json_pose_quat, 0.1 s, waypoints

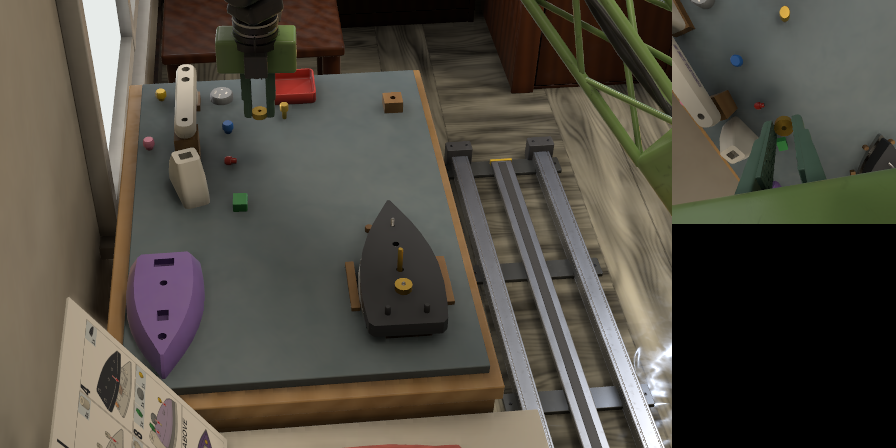R 979 7 108, 1 0 -100, -71 -71 -1, 21. Base. Camera -36 906 1054, 53 -55 -65, -72 -69 0
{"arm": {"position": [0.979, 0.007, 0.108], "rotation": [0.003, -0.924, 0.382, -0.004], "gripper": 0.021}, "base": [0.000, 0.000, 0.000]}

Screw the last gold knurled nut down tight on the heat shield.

{"arm": {"position": [0.870, 0.010, 0.127], "rotation": [0.003, -0.969, 0.249, 0.000], "gripper": 0.013}}
